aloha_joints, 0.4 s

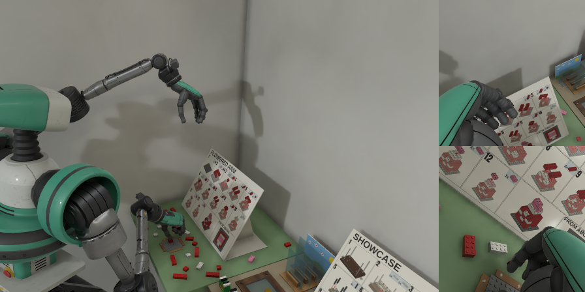R joints 12 21 -35 116 -20 -90 66, 460 -152 30, 14 -5 -99, 86 -49 14, 13, tips 15 27 124, 15 67 125, 7 43 74, -10 40 66, -21 39 60. L joints 125 -11 -81 36 111 -79 26, 506 -196 501, -27 -22 -94, -82 57 10, 45, tips 15 -17 124, 21 -77 125, 4 -77 125, -13 -77 122, -28 -80 109. Torso joints 267. Base. Camera -427 -862 878, 79 47 -38, 52 -85 3
[2.178, -0.199, -1.419, 0.620, 1.945, -1.373, 0.454, 0.47, 0.015, -0.017, 0.124, 0.021, -0.077, 0.125, 0.004, -0.077, 0.125, -0.013, -0.077, 0.122, -0.028, -0.080, 0.109, 0.213, 0.372, -0.609, 2.029, -0.341, -1.562, 1.149, 0.14, 0.015, 0.027, 0.124, 0.015, 0.067, 0.125, 0.007, 0.043, 0.074, -0.010, 0.040, 0.066, -0.021, 0.039, 0.060, 0.267, 0.000, 0.000, 0.000]

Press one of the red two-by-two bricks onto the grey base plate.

[2.178, -0.197, -1.419, 0.624, 1.945, -1.373, 0.456, 0.47, 0.015, -0.017, 0.124, 0.021, -0.078, 0.125, 0.004, -0.077, 0.125, -0.013, -0.077, 0.122, -0.028, -0.079, 0.109, 0.232, 0.374, -0.617, 2.079, -0.338, -1.626, 1.134, 0.13, 0.015, 0.027, 0.124, 0.015, 0.066, 0.125, 0.007, 0.044, 0.074, -0.010, 0.040, 0.065, -0.021, 0.039, 0.060, 0.267, 0.001, 0.000, 0.000]
